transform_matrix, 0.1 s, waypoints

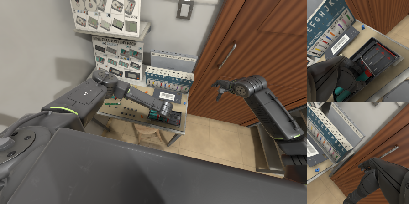R 527 -264 214, 0 0 -100, 99 14 0, 81, tips 13 -10 103, 18 89 104, 3 89 105, -11 90 102, -24 88 86. L 376 -6 43, -34 2 -94, -94 2 34, 13, tips 13 -25 105, 21 -50 106, 5 -51 105, -9 -35 47, -18 -35 43. Base. Head 12 60. Camera 119 12 695, 49 11 -87, 21 -98 0
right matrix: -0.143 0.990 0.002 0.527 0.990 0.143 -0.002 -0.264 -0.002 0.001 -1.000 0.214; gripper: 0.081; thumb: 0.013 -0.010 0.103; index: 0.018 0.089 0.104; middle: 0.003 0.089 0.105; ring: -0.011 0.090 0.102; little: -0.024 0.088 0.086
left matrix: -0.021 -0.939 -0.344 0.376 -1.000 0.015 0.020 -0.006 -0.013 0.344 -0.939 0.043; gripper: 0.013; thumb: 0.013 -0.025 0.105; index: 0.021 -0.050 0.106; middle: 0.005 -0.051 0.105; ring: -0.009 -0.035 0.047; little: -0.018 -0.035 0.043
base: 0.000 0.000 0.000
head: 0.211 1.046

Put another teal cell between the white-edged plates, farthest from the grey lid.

right matrix: -0.139 0.990 0.006 0.527 0.990 0.139 0.000 -0.264 -0.001 0.006 -1.000 0.214
left matrix: -0.021 -0.939 -0.343 0.376 -1.000 0.016 0.020 -0.006 -0.013 0.343 -0.939 0.041; gripper: 0.000; thumb: 0.014 -0.028 0.104; index: 0.020 -0.048 0.105; middle: 0.005 -0.049 0.105; ring: -0.009 -0.036 0.047
head: 0.201 1.043
